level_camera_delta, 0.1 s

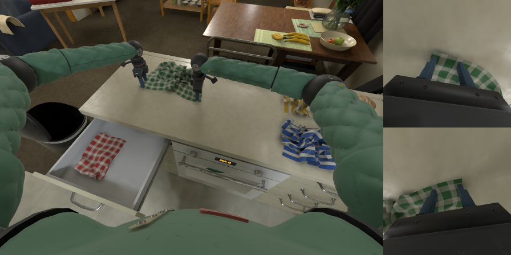R 40 649 683, 0 100 0, -19 0 -98, 50. L -302 651 802, 0 100 0, 10 0 99, 50. Base. Head 0 55. Camera 1580, 0 82 57, 100 0 0

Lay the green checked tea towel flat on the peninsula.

R500502500500500500500 L500502500 B500500500
